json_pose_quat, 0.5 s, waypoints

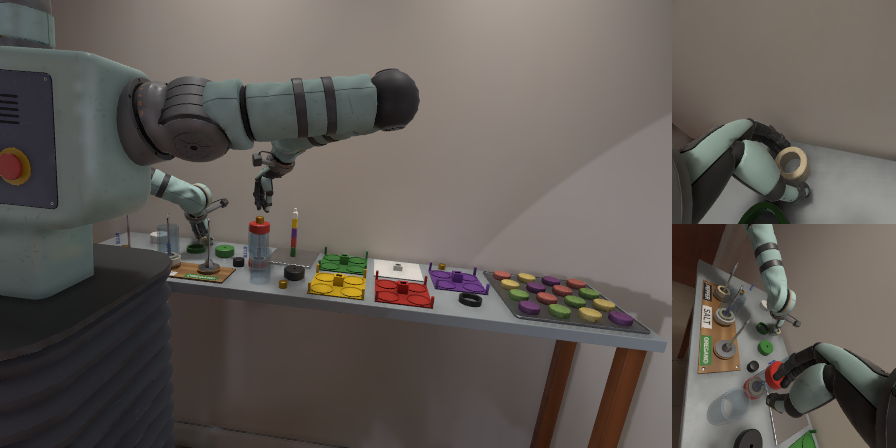R 369 -256 1046, 0 0 -100, 77 64 0, 16, tips 13 25 104, 20 54 105, 5 54 105. L 602 2 867, 29 -24 -93, -64 -77 0, 48, tips 13 -9 105, 20 -70 106, 5 -68 105. Base. Camera -522 -515 1244, 97 9 -24, 11 -99 8
{"right": {"position": [0.369, -0.256, 1.046], "rotation": [0.002, -0.424, -0.906, -0.001], "gripper": 0.016, "thumb": [0.013, 0.025, 0.104], "index": [0.020, 0.054, 0.105], "middle": [0.005, 0.054, 0.105]}, "left": {"position": [0.602, 0.002, 0.867], "rotation": [0.064, 0.923, -0.334, 0.179], "gripper": 0.048, "thumb": [0.013, -0.009, 0.105], "index": [0.020, -0.070, 0.106], "middle": [0.005, -0.068, 0.105]}, "base": [0.000, 0.000, 0.000]}

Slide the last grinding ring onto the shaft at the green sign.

{"right": {"rotation": [0.002, -0.424, -0.906, 0.000], "thumb": [0.013, 0.026, 0.104], "index": [0.020, 0.053, 0.105], "middle": [0.005, 0.055, 0.105]}, "left": {"gripper": 0.039, "thumb": [0.013, -0.011, 0.105], "index": [0.020, -0.060, 0.106], "middle": [0.006, -0.065, 0.105]}}
